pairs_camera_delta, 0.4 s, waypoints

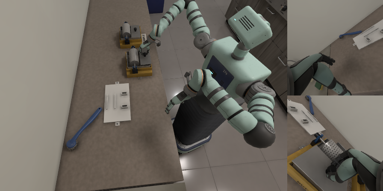R 7 -321 1183, 5 55 84, -100 10 0, 19, tips 13 22 104, 18 53 105, 3 53 105. L 159 56 785, 1 54 84, 86 -44 27, 81, tips 13 10 103, 18 -89 104, 3 -89 105. Base. Camera 950, -1 -54 -84

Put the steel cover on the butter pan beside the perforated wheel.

R: position x=-4 y=+6 z=+4 rotation rx=+0.0 ry=+0.9 rz=-0.6 grip=-15 thumb thumb_x=+2 thumb_y=+11 thumb_z=-3 index index_x=+0 index_y=-7 index_z=-2 middle middle_x=+1 middle_y=-6 middle_z=-3 | L: position x=+1 y=+0 z=+0 rotation rx=+0.1 ry=+0.0 rz=+0.0 | base forward=+0 left=+0 turn_left=+0.0
